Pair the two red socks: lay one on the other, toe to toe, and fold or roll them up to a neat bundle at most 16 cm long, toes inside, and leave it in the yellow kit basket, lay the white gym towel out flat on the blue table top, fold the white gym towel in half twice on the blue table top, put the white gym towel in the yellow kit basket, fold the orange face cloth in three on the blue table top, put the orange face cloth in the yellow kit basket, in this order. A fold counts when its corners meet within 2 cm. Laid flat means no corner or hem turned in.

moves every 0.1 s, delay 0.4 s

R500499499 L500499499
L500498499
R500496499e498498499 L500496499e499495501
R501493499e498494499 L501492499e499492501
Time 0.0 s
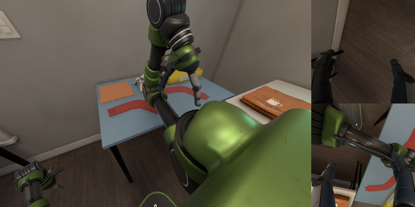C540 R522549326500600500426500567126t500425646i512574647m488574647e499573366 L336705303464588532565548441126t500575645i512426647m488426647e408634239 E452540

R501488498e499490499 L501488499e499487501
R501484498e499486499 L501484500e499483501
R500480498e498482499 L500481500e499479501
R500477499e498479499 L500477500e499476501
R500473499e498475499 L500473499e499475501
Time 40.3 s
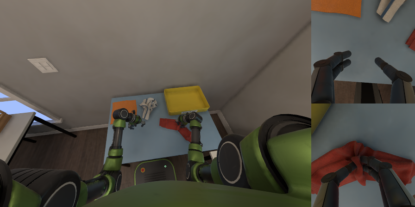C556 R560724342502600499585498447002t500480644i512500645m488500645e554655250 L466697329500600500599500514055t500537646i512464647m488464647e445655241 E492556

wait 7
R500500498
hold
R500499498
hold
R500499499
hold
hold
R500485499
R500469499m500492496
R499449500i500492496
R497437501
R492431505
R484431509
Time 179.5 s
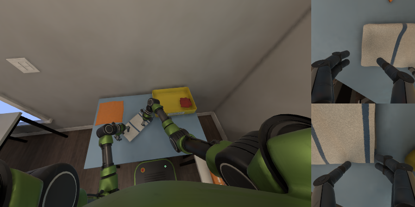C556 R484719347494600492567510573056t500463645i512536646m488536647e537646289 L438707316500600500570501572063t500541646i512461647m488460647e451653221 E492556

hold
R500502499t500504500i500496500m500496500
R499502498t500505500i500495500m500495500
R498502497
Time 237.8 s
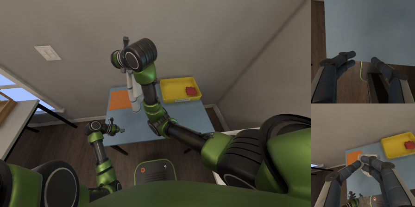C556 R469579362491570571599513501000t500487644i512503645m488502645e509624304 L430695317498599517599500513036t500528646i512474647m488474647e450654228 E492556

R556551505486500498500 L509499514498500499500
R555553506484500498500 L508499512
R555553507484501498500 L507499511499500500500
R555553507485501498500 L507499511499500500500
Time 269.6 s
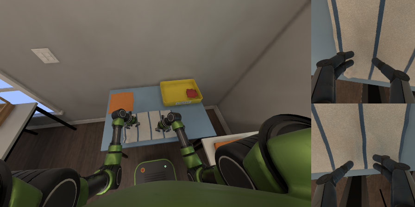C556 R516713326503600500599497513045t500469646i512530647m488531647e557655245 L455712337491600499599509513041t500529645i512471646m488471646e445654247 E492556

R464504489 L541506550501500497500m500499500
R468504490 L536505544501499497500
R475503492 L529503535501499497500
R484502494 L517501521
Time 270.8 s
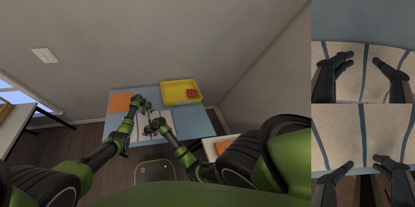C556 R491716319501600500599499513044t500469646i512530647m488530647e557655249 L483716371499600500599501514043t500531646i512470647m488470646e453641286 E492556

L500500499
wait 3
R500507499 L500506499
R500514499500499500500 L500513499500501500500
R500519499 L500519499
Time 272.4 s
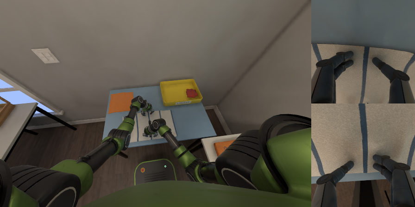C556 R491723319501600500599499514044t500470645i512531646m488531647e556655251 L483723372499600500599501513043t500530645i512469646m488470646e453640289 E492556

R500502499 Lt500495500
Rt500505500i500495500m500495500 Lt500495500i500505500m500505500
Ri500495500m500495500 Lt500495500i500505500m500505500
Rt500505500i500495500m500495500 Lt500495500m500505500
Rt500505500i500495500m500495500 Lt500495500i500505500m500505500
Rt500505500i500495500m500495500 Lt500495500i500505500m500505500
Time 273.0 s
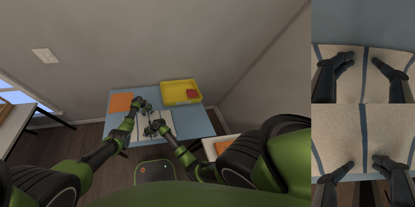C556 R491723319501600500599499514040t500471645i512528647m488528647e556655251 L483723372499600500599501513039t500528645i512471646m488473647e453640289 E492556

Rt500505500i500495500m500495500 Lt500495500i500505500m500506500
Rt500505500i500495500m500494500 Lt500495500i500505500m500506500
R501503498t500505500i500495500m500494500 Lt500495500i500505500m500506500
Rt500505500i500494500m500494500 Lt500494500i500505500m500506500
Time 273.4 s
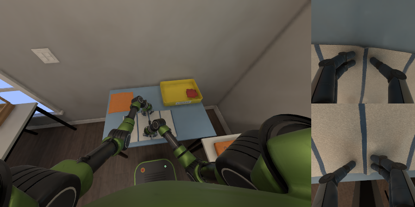C556 R491723319501600500599499514032t500475646i512524647m488524647e556655251 L483723372499600500599501513031t500523646i512475647m488476647e453640289 E492556

Rt500506500i500494500m500494500 Lt500494500i500505500m500507500
Rt500501500i500494500m500494500 Lt500494500i500505500m500507499
Ri500494500m500494500 Lt500494500i500505500m500507499
Ri500494499m500493499 Lt500494499i500505500m500507499
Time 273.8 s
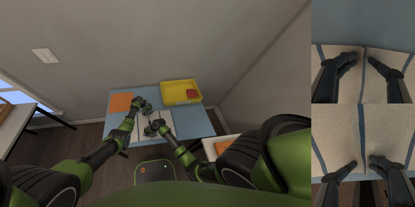C556 R491723319501600500599499514025t500478646i512521647m488521647e556655251 L483723372499600500599501513024t500520646i512478647m488479647e454640289 E492556

Ri500494499m500493499 Lt500493500i500505500m500506500
Ri500494500m500494500 Li500505500m500506500
Ri500495500m500494500 Lt500494500i500506500m500506500
Ri500495500m500494500 Lt500499499i500506499m500505499
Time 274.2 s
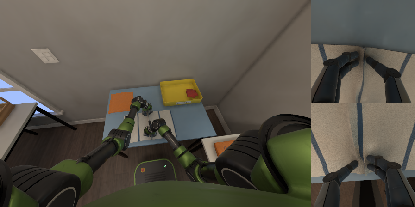C556 R491722319501600500599499514018t500480646i512516647m488516647e556655251 L484722372499600500599501513014t500514646i512482647m488484647e454640289 E492556

Ri500494499m500493499 Li500507500m500502499
Ri500494499m500498499 Li500507499
Ri500494500 L500504498t500498499i500502499m500503499
Ri500494500 Lt500493498i500505498m500507498
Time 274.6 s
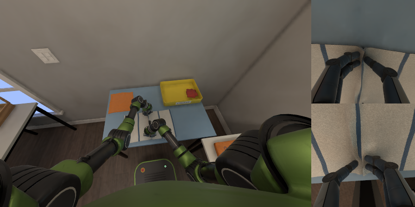C556 R491722319501600500599499514014t500480646i512511647m488511647e556655251 L483722372499600500599501513007t500510647i512485647m488487648e453640289 E492556

Rt500504499i500497499m500496499 Lt500488495i500508496m500510496
Rt500509497i500493496m500492497 Lt500485493i500511495m500513495
Rt500514495i500490495m500488496
Rt500513495m500489495 Lt500487494
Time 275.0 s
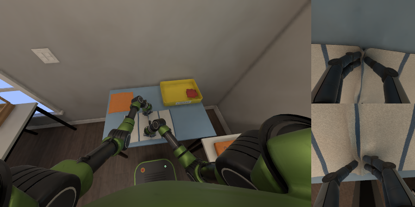C556 R491722319501600500599499514011t500479646i512507648m488509647e556655251 L483722372498600500599502513004t500509646i512488647m488488647e453640289 E492556

hold
Rm500491496
hold
hold
hold
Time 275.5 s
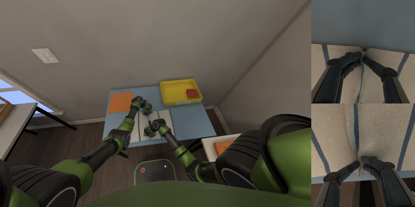C556 R491723319501600500599499514002t500485644i512504645m488504646e556655251 L483722372499600500599501513002t500508645i512489646m488489647e453640289 E492556

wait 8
R501501498 L500502498
hold
hold
R500501498 L500501498
hold
hold
hold
Rt500508497i500496498m500494497
Rt500501499i500505500m500504499
R500502499t500494501i500515501m500515501
Rt500491502i500518502m500518501
R501502499t500490502i500518501m500518501
Rt500491502i500515501m500515501
Ri500512501m500511501
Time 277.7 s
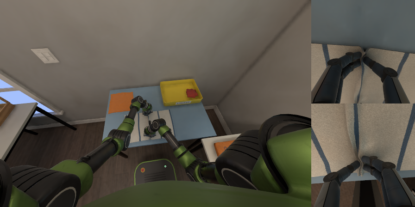C556 R491723319501600500599499514004t500485644i512506645m488506645e556655250 L483722372499600500599501513002t500508645i512489646m488489647e453640288 E492556

Rt500494501
Rt500498501i500504501
Rt500505499i500496500m500496500
Rt500511497i500490498m500491498
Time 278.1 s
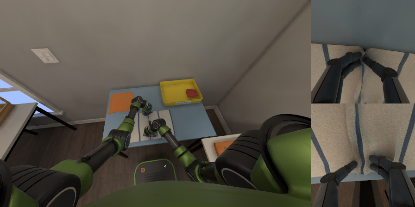C556 R491723319501600500599499514029t500477645i512524646m488524646e556655250 L483722372499600500599501513002t500508645i512489646m488489647e453640288 E492556

Rt500513496i500489498m500489498
Ri500490498m500490498
Rt500504499i500495499
Rt500500501i500498500m500498500
Rt500498502i500500501m500500501
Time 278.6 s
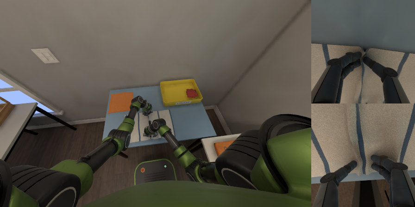C556 R491723319501600500599499514028t500479644i512524646m488525646e556655250 L483722372499600500599501513002t500508645i512489646m488489647e453640288 E492556

Rt500497502i500501501m500501501
Rt500494502i500504501m500504501
Rt500486503i500511502m500511502
Rt500480502i500516502m500516502
Rt500481502i500516502m500516502
Rt500483501i500514501m500514501
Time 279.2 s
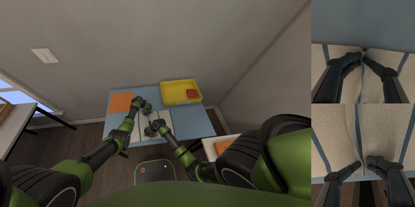C556 R491723319501600500599499514013t500487643i512517645m488517645e556655250 L483722372499600500599501513002t500508645i512489646m488489647e453640288 E492556

Rt500487500i500512500m500511500
Rt500489500m500509500
Ri500507500m500507500
hold
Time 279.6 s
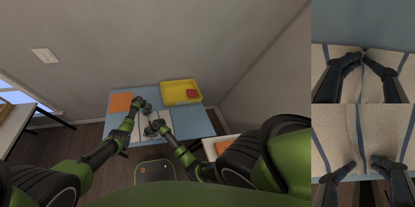C556 R491723319501600500599499514038t500472645i512527646m488528646e556655250 L483722372499600500599501513002t500508645i512489646m488489647e453640288 E492556

Rt500505500i500497500m500497500
Rt500512498i500491499m500491499
Rt500515498i500489499m500488499
Rt500513498i500490499
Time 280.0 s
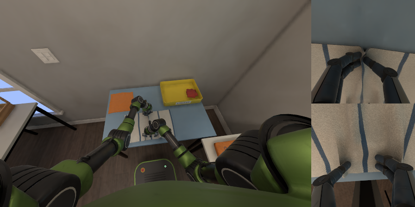C556 R491723319501600500599499514057t500462645i512536646m488536646e556655250 L483722372499600500599501513002t500508645i512489646m488489647e453640288 E492556

hold
Rt500502500i500496500m500495500
Rt500500501m500497500
R500499499t500498502i500499501m500498501
R500498499m500499501
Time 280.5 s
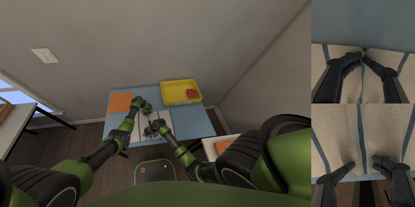C556 R491723319501600500599499514034t500475643i512527645m488527645e556655250 L483722372499600500599501513002t500508645i512489646m488489647e453640288 E492556

R500495499
R500491499
R500491499
Rt500497501i500503501m500502501
Rt500490500i500510500m500509500
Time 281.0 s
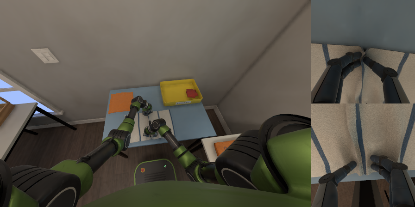C556 R492722319501600500599499514032t500476645i512525646m488525646e556655250 L483722372499600500599501513002t500508645i512489646m488489647e453640288 E492556

Rt500490500i500509500m500509500
Rt500493500
Ri500503500
R499502499
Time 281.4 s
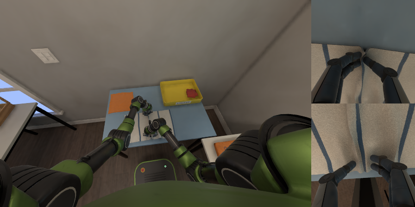C556 R492720319501600500599499514033t500474645i512525646m488525646e556655250 L483722372499600500599501513002t500508645i512489646m488489647e453640288 E492556

R499507499
R499510499501501500500
R499508499
hold
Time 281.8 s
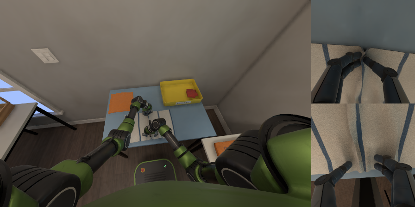C556 R492720319501600500599499514051t500465645i512534646m488534647e556655250 L483722372499600500599501513002t500508645i512489646m488489647e453640288 E492556

R500502499500500500500
hold
hold
R500500499
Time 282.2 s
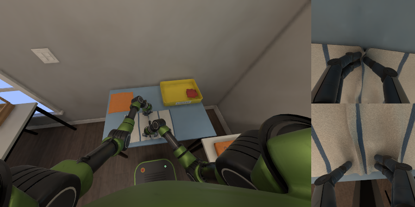C556 R491723319501600500599499513052t500465645i512534646m488534646e556655250 L483722372499600500599501513002t500508645i512489646m488489647e453640288 E492556

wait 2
Rt500499501
R500500499
Rt500498501
Rt500498500
hold
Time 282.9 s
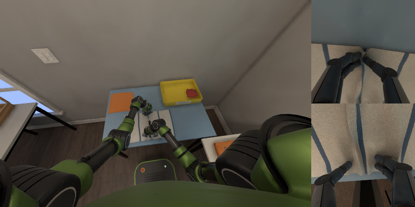C556 R491722319501600500599499513052t500466646i512534646m488534646e556655250 L483722372499600500599501513002t500508645i512489646m488489647e453640288 E492556

Rt500495500i500503500m500502501
Rt500487500i500510501m500511501
Rt500485499i500509500m500513500
Rt500487499i500507500m500513500
Rt500491499i500505499m500509499
Rm500506500
Rt500503501i500498500m500499500
Rt500511500i500492500m500493500
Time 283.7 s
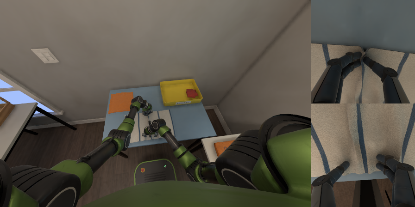C556 R491722319501600500599499513071t500454645i512541647m488542647e556655250 L483722372499600500599501513002t500508645i512489646m488489647e453640288 E492556

Rt500517500i500488500m500488500
Rt500516499i500489499m500488499
Ri500492499m500490499
Rt500506499i500493499m500492499
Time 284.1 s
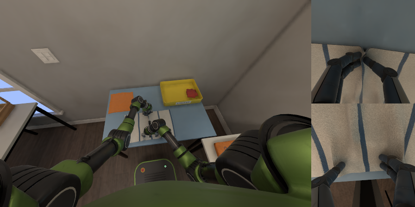C556 R491722318501600500599499513079t500449645i512544646m488547647e556655250 L483722372499600500599501513002t500508645i512489646m488489647e453640288 E492556

Ri500495500
Rt500502500m500497500
Rt500501501i500498501
Rt500500501m500499501
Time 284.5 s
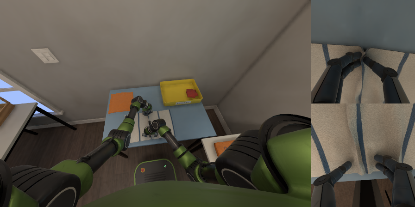C556 R491722318501600500599499513051t500466645i512533646m488536646e556655250 L483722372499600500599501513002t500508645i512489646m488489647e453640288 E492556

hold
hold
Rm500499500
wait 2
R500497500
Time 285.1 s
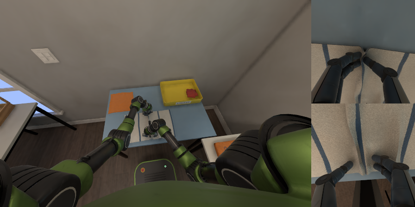C556 R491722318501600500599499513045t500468645i512528646m488531646e556655250 L483722372499600500599501513002t500508645i512489646m488489647e453640288 E492556

R500494500
R500491500
R500490499t500497500i500506500m500503500
R500492499t500489500i500515500m500512500
Rt500487500i500516500m500513500
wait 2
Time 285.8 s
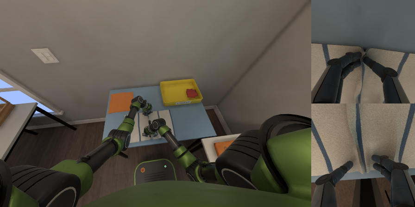C556 R491720319501600500599499513044t500468645i512528646m488531646e556655250 L483722372499600500599501513002t500508645i512489646m488489647e453640288 E492556

Ri500502500
hold
R500499499t500509500i500491500m500491500
R500498499t500512500i500488500m500488500
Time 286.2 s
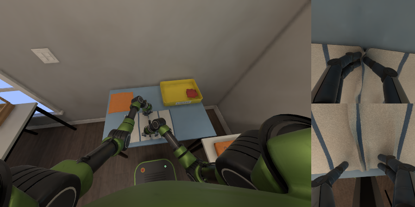C556 R491719318501600500599499513070t500456645i512543647m488543646e557655250 L483722372499600500599501513002t500508645i512489646m488489647e453640288 E492556

R500497499t500512500i500488500m500488500
Rt500512500i500488500m500488500
Rt500501500i500499500m500499500
Rt500506499i500495499m500496499
Rt500505500i500495500m500495500
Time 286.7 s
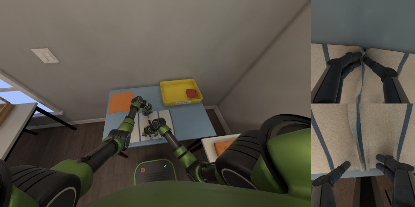C556 R491719318501600500599499513052t500465645i512534647m488534646e557655250 L483722372499600500599501513002t500508645i512489646m488489647e453640288 E492556

Rt500504500i500495500m500495500
Rt500503501i500496501m500496501
Rt500504499i500497499m500498499
Rt500501500i500499500m500499500
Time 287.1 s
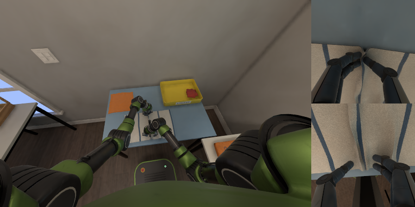C556 R491718318501600500599499513039t500472645i512528646m488528646e557655250 L483722372499600500599501513002t500508645i512489646m488489647e453640288 E492556

hold
Rt500499501
hold
hold
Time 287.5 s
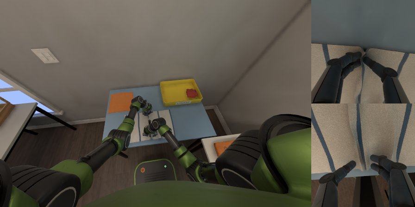C556 R491718318501600500599499513032t500475645i512524646m488524646e557655250 L483722372499600500599501513002t500508645i512489646m488489647e453640288 E492556

R514499501
R530498503
R549497504
R561497505
R568497506
R568498506
R559501506
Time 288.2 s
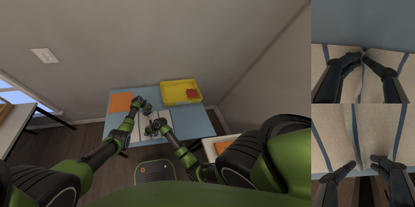C556 R497718319501600500599499513033t500475646i512524647m488524646e558655246 L484722371499600500599501513002t500508645i512489646m488489647e454640288 E492556

R548505504
R534512503
R526518502
R523516503
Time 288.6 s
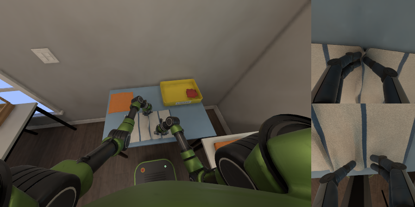C556 R517717321500600500599500513033t500475646i512524647m488524646e558654241 L483722372499600500599501513002t500508645i512489646m488489647e453640288 E492556

R525509503
R526500503
R524495502
R511485501
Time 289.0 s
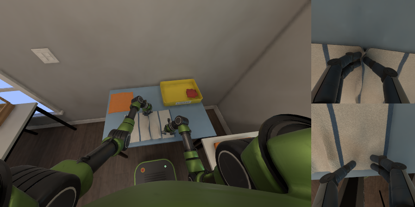C556 R531721322500600500599500513033t500475646i512524647m488524646e556654239 L483722372499600500599501513002t500508645i512489646m488489647e453640288 E492556

R493477499t500501499
R467479496
R446488493
R431496492
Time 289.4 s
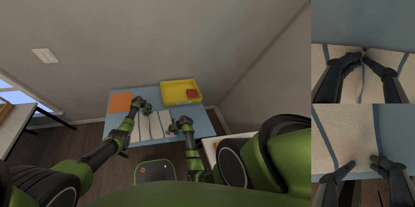C556 R539722324501600500599499513032t500474646i512524646m488524646e555654240 L483722372499600500599501513002t500508645i512489646m488489647e454640288 E492556

R425499491
R424499491
R426499491t500500501
R436499491
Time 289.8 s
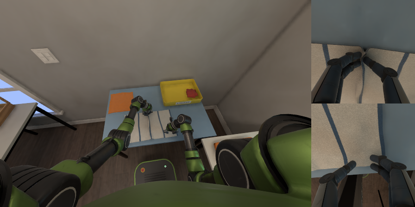C556 R528716323502600500599498513032t500475645i512524647m488524646e557654240 L483722372499600500599501513002t500508645i512489646m488489647e453640288 E492556

R449499493
R469500495
hold
R496500499
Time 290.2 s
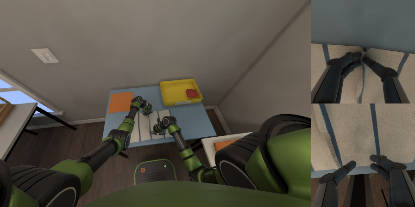C556 R503716320502600500599498513032t500475645i512524647m488524646e558655246 L483722372499600500599501513002t500508645i512489646m488489647e453640288 E492556

hold
hold
R514500501
R529500502
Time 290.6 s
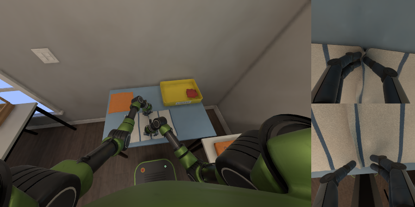C556 R493716319502600500599498513032t500475646i512524647m488524646e557655249 L484722372499600500599501513002t500508645i512489646m488489647e454640288 E492556

R549501504
R562502506
R570502507
R570502506
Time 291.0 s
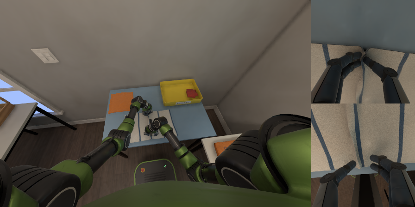C556 R495716319501600500599499513032t500475646i512524647m488524646e557655249 L484722371499600500599501513002t500508645i512489646m488489647e454640288 E492556

R562504505500499499500
R550507504
R536513504
R526518503
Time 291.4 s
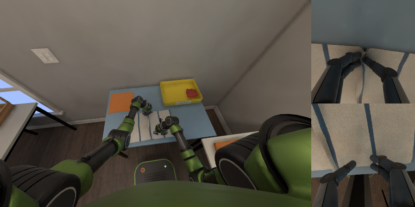C556 R516716321500600500599500513032t500475646i512524647m488524646e558654242 L483722372499600500599501513002t500508645i512489646m488489647e453640288 E492556

R523516503
R523510503
R524502503
R522495502
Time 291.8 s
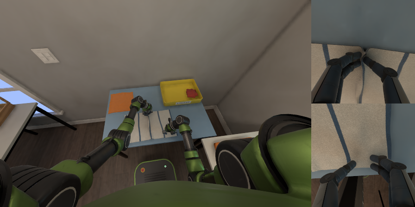C556 R532719323500600500599500514032t500475646i512524647m488524646e556654239 L483722372499600500599501513002t500508645i512489646m488489647e453640288 E492556

R510485500t500501499
R494477499
R469480496
R448488493
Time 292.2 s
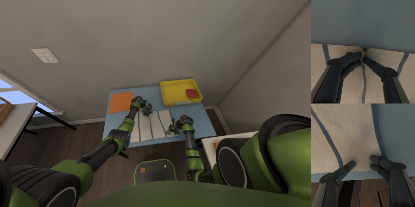C556 R540722324501600500599499514032t500474646i512524646m488524646e555654241 L483722372499600500599501513002t500508645i512489646m488489647e453640288 E492556

R433496491
R427498491
R426499491
R428499491
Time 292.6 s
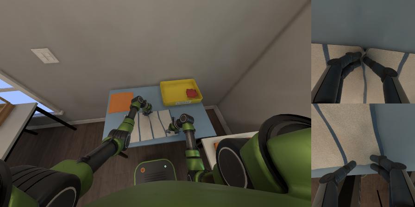C556 R536716324501600500599499514032t500475645i512524647m488524646e554654240 L483722372499600500599501513002t500508645i512489646m488489647e453640288 E492556

R438500492
R451499494
R470500496
R485499498
